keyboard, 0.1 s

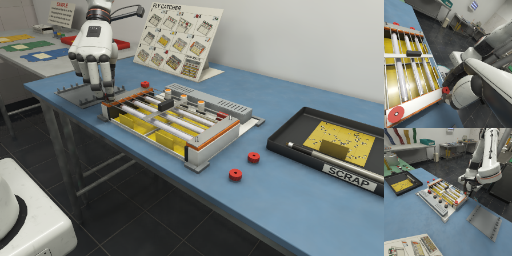R -237 296 704, 0 100 -1, 1 -1 -100, 17, tips 19 47 176, 34 85 178, 9 85 178, -14 61 79, -31 60 72. Base. Camera 380, 1 50 86, 100 -1 0

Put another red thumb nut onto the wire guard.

> e10 x15
